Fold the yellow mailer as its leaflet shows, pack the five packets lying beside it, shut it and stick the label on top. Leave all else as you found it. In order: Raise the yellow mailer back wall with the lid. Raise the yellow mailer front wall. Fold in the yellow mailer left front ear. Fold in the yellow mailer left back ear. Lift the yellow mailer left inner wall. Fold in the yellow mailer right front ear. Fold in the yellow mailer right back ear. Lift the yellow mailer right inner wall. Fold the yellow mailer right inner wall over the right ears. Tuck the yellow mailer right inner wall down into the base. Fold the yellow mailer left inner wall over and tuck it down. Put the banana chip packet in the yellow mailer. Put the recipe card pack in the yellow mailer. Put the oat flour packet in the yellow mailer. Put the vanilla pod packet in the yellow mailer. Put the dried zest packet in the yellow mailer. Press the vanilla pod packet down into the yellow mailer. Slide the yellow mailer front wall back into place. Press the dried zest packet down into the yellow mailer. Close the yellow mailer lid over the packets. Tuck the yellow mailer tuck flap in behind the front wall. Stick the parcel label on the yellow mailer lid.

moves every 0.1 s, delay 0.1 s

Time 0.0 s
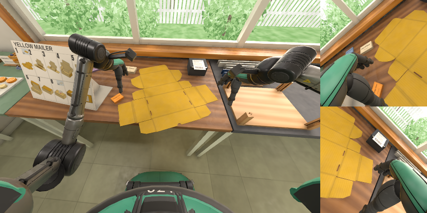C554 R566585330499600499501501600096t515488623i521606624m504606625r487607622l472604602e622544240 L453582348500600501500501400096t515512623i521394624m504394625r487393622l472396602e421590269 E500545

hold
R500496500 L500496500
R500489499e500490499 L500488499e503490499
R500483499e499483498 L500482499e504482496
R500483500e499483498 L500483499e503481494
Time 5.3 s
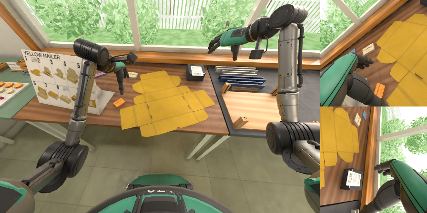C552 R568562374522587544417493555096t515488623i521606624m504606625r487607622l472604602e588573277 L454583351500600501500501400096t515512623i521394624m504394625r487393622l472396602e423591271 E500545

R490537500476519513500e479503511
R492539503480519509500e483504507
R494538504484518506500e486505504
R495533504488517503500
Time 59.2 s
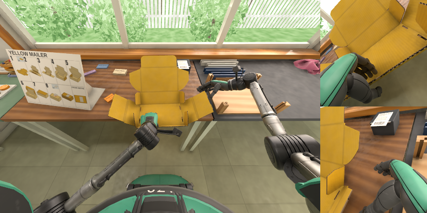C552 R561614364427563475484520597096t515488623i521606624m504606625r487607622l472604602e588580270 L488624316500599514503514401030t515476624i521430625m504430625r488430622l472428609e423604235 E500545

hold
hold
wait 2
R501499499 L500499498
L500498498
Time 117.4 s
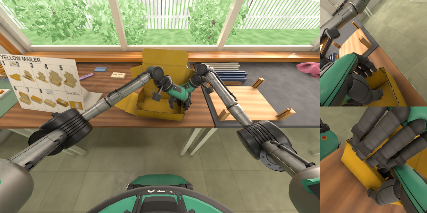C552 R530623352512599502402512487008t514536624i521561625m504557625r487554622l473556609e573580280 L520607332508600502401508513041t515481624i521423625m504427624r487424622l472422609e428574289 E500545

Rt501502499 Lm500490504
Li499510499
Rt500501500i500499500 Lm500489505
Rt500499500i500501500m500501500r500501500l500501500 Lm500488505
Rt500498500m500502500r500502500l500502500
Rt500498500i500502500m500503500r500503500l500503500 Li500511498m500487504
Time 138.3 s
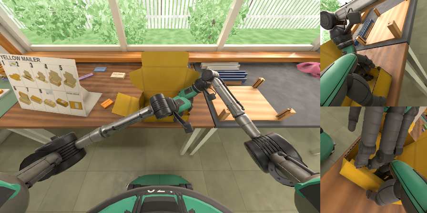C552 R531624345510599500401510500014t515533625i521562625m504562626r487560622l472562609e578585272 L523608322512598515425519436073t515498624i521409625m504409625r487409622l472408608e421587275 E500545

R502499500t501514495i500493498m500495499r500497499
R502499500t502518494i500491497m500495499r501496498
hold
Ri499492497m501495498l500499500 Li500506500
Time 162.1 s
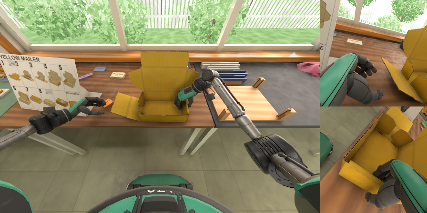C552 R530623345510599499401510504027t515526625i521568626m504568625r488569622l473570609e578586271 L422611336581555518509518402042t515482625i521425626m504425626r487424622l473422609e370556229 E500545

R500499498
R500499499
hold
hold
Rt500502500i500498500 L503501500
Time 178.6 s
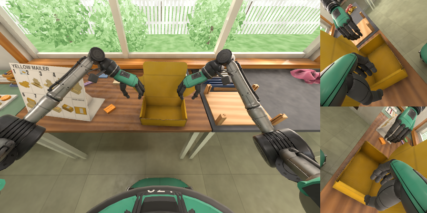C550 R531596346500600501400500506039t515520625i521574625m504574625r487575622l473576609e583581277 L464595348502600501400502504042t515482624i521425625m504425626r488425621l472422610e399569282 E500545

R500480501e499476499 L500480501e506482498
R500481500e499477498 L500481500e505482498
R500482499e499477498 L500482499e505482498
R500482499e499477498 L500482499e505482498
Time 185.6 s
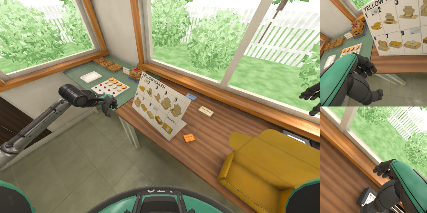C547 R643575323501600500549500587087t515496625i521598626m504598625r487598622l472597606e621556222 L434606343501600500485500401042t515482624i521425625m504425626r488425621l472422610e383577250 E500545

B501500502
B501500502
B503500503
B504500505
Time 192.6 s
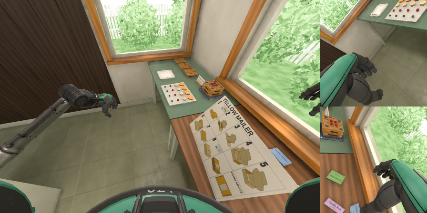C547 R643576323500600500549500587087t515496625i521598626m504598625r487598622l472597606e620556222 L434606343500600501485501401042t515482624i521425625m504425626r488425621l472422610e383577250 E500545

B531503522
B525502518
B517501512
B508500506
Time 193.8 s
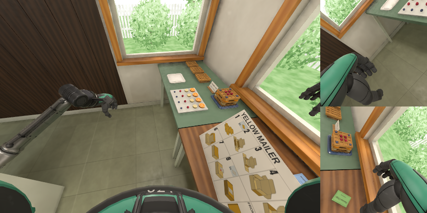C547 R643576323500600500549500587087t515496625i521598626m504598625r487598622l472597606e620556222 L434606343500600501485501401042t515482624i521425625m504425626r488425621l472422610e383577250 E500545

R500500500
R500505503
R500515508500501500500
R500527513500502501500
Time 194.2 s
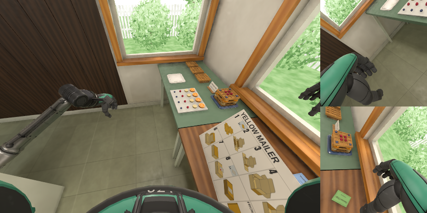C547 R643576324500600500549499587087t515496625i521598626m504598625r487598622l472597606e620556223 L434606343500600501485501401042t515482624i521425625m504425626r488425621l472422610e383577251 E500545

R501538516501502501500
R501549516501502500500
R500558513501502500500
R501563509
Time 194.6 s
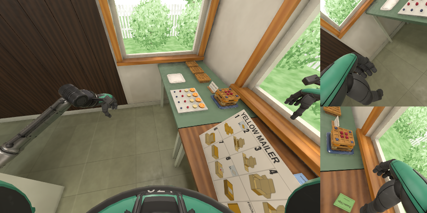C547 R643593330499600500552500586087t515496625i521598626m504598625r487598622l472597606e621555225 L434606343500600501485501401042t515482624i521425625m504425626r488425621l472422610e383577251 E500545

R502565503501501499500e501498506
R502564496e501497504
R502560489e500500502
R503552485500499500500e500500502
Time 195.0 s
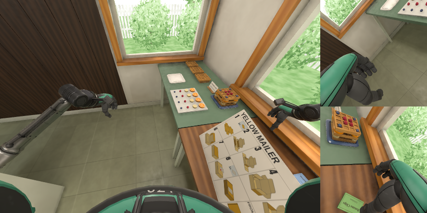C547 R644620332500600501553500585087t515496625i521598626m504598625r487598622l472597606e621554228 L434606343500600501485501401042t515482624i521425625m504425626r488425621l472422610e383577250 E500545

R503542484e500500501
R502530486500499499500e500500500
R502518491e501497502
R501507496e501497502
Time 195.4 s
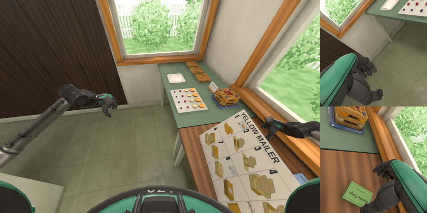C547 R645639325500600500552500585087t515496625i521598626m504598625r487598622l472597606e621554228 L434606343500600501485501401042t515482624i521425625m504425626r488425621l472422610e383577251 E500545

R500501499
hold
hold
R500517498
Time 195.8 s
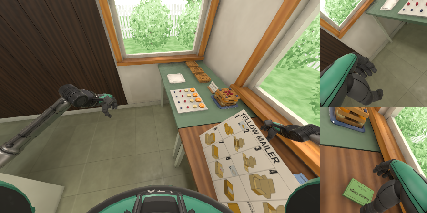C547 R645641324500600500552500585087t515496625i521598626m504598625r487598622l472597606e621553229 L434606343500600501485501401042t515482624i521425625m504425626r488425621l472422610e383577251 E500545

R499533497t500503500i500499500m500499500
R498533498499500501500t500507501i500497501m500498500
R498525499t500501500i500499500m500499500
R499521500t500498500i500501500m500501500
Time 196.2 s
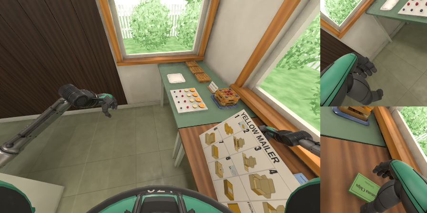C547 R645651324499600499552501585083t515499625i521597626m504597625r487598622l472597606e618562230 L434606343500600501485501401042t515482624i521425625m504425626r488425621l472422610e383577251 E500545

R499519500t500496499m500501500
R500511500
hold
hold
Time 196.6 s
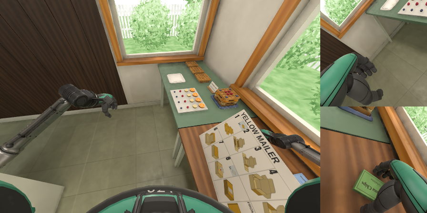C547 R645659324499600499552501585086t515496624i521598626m504597625r487598622l472597606e615568231 L434606343500600501485501401042t515482624i521425625m504425626r488425621l472422610e383577251 E500545

hold
Rt500506500i500497500m500495500r500496500l500495502
hold
R500500500t500505500i500497500m500495500r500496500l500495502
Rt500505500i500497500m500495500r500496500l500494501
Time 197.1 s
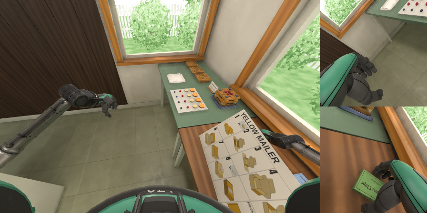C547 R645659324499600499552501585078t515501624i521595626m504593625r487595622l473592608e615568231 L434606343500600501485501401042t515482624i521425625m504425626r488425621l472422610e383577251 E500545

Rt500505500m500495500r500496500l500496500
Rt500505500i500497500m500495500r500496500l500497500
Rt500505500i500497500m500495500r500496500l499501499
Rt500505500i500497500m500495500r500496500l499503498
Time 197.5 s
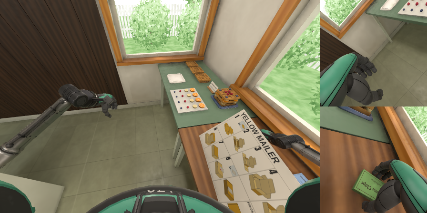C547 R645659324499600499552501585067t515507624i521591626m504587625r487590622l474583611e615568231 L434606343500600501485501401042t515482624i521425625m504425626r488425621l472422610e383577251 E500545

Rt500505500i500497500m500495500r500496500l499503498
Rt500504500i500497500m500495500r500495500l499508498
Rt500504500i500497500m500495500r500495500
Rt500504500i500497500m500495500r500495500
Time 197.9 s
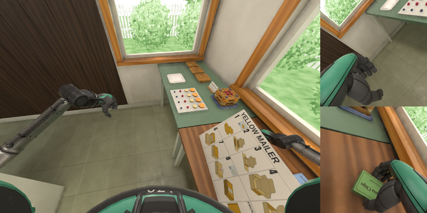C547 R645659324499600499552501585058t515512624i520588626m504581626r487585622l473586610e615568231 L434606343500600501485501401042t515482624i521425625m504425626r488425621l472422610e383577251 E500545

Rt500499500i501497500m500500499r500495500
Ri501497500m500501500r500495500
Ri500497500r500495500
Ri500496500r500500499
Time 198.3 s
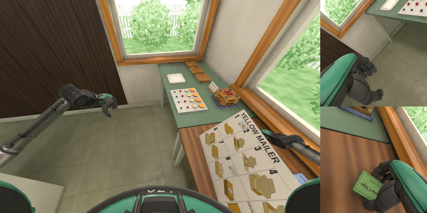C547 R645659324499600499552501585057t515511624i521584626m504581625r487579622l472590609e615568231 L434606343500600501485501401042t515482624i521425625m504425626r488425621l472422610e383577251 E500545

Ri500496500
Ri500496500r500501500
Ri500495500
Rt500501500i500499500m500499500
Rt500506500i500498500m500498500r500499500
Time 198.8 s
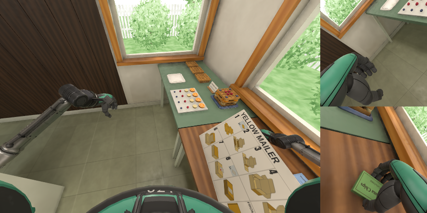C547 R645659324499600499552501585055t515510624i521579626m504582626r487580622l472590609e615568231 L434606343500600501485501401042t515482624i521425625m504425626r488425621l472422610e383577251 E500545

Rt501511499i500496499m500497499
Rt501513499i500494499m500497499r500498500
hold
Rt500512499i500492499m500496499
Rr500498499
hold
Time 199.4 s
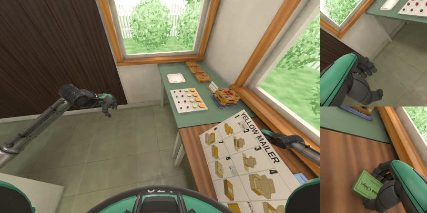C547 R645659324499600499552501585051t515513624i521579625m504579625r487579622l472590609e615568231 L434606343500600501485501401042t515482624i521425625m504425626r488425621l472422610e383577251 E500545

Rm500497500
hold
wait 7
R500484500
R501468499
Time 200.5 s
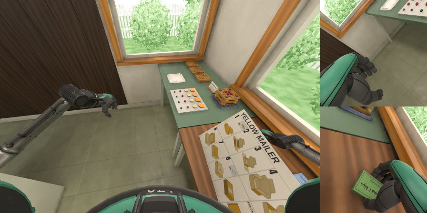C547 R645659324499600499552501585051t515513624i521579625m504579625r487579621l472590609e615568231 L434606343500600501485501401042t515482624i521425625m504425626r488425621l472422610e383577251 E500545

R501461494e514465488
R500460489e510470482
R499461484e501489470
R501463475e490510457
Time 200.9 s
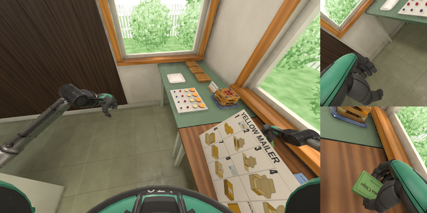C547 R645644321500600500552500585051t515513624i521579625m504579625r487579621l472590609e620556226 L434606343500600501485501401042t515482624i521425625m504425626r488425621l472422610e383577251 E500545

R504464467e485515453
R505461463500501500500e478520454
R505462463e473527461
R504476475e480520478
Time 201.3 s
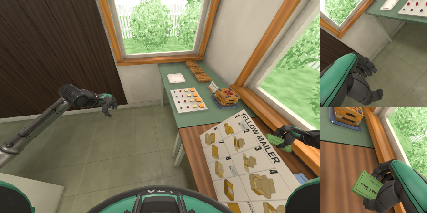C547 R646627309500600500552500585051t515513624i521579625m504579625r487579621l472590609e614562207 L434606343500600501485501401042t515482624i521425625m504425626r488425621l472422610e383577251 E500545

R501492491
hold
hold
hold
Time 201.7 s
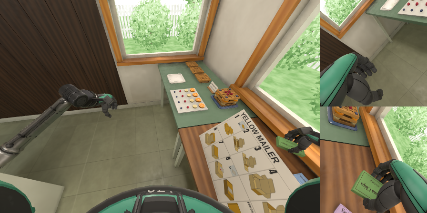C547 R647621303500600500553500585051t515513624i521579625m504579625r487579621l472590609e608567201 L434606343500600501485501401042t515482624i521425625m504425626r488425621l472422610e383577251 E500545

R500499499
B499500496
B497501485
B494502470
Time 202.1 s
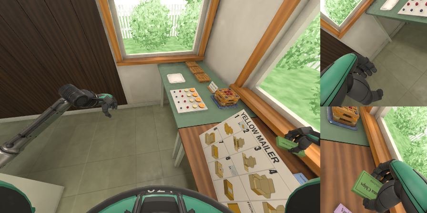C547 R647621302500600500553500585051t515513624i521579625m504579625r487579621l472590609e608567201 L434606343500600501485501401042t515482624i521425625m504425626r488425621l472422610e383577251 E500545

B491504456
B488505444
B486505436
B486505431
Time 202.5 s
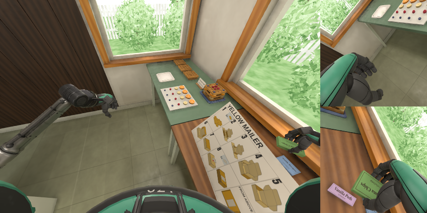C547 R647621302500600500553500585051t515513624i521579625m504579625r487579621l472590609e608567201 L434606343500600501485501401042t515482624i521425625m504425626r488425621l472422610e383577250 E500545

B486505431
B486505436
B488505445
B491504456
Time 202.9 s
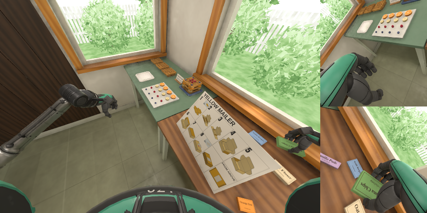C547 R647621302500600500553500585051t515513624i521579625m504579625r487579621l472590609e607567198 L434606343500600501485501401042t515482624i521425625m504425626r488425621l472422610e383577252 E500545

B494502470
B497501487
hold
R501501501499500500500
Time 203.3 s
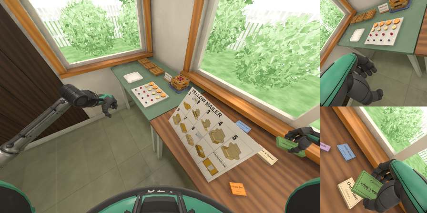C547 R647621303500600500553500585051t515513624i521579625m504579625r487579621l472590609e608567201 L434606343500600501485501401042t515482624i521425625m504425626r488425621l472422610e383577251 E500545

R500500500
hold
hold
hold
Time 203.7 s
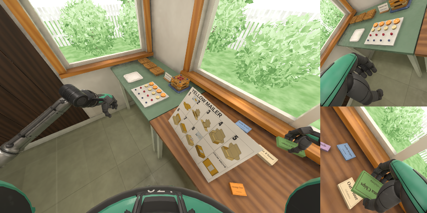C547 R647621302500600499553501585051t515513624i521579625m504579625r487579621l472590609e608567201 L434606343500600501485501401042t515482624i521425625m504425626r488425621l472422610e383577251 E500545

hold
E499500
E486503
E460508
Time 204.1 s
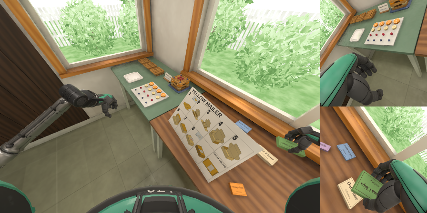C547 R647621302500600499553500585051t515513624i521579625m504579625r487579621l472590609e608567201 L434606343500600501485501401042t515482624i521425625m504425626r488425621l472422610e383577251 E500545

E427514
E395520
E371525
E357527
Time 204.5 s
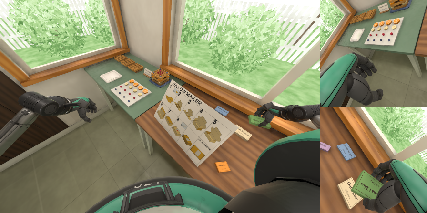C550 R623620339500600500529500596051t515513624i521579625m504579625r487579621l472590609e612566231 L407605324500600501510501401042t515482624i521425625m504425626r488425621l472422610e381576222 E485548

E356528
E367525
E389521
E421515
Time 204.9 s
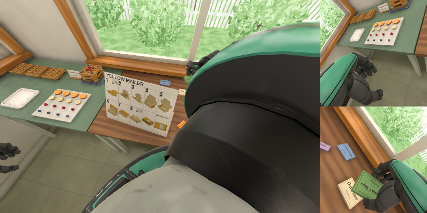C556 R538618395500600500469500595051t515513624i521579625m504579625r487579621l472590609e591564300 L370603258500600501566501425042t515482624i521425625m504425626r488425621l472422610e407574160 E450555

hold
hold
hold
hold
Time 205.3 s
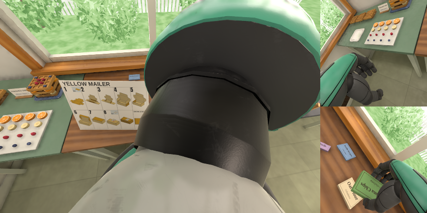C559 R493618401500600500445500583051t515513624i521579625m504579625r487579621l472590609e569564324 L367602225499600500583501445042t515482624i521425625m504425626r488425621l472422610e430573139 E434558

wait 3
E505499
E523497
E552492
E585487
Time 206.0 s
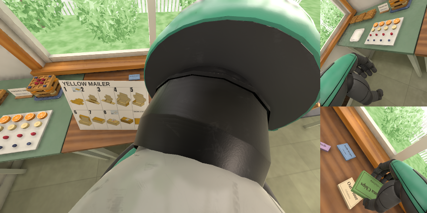C559 R496618401500600500446500584051t515513624i521579625m504579625r487579621l472590609e571564322 L367602227499600500582501443042t515482624i521425625m504425626r488425621l472422610e428573141 E436558

E614482
E635480
E645478
E642479
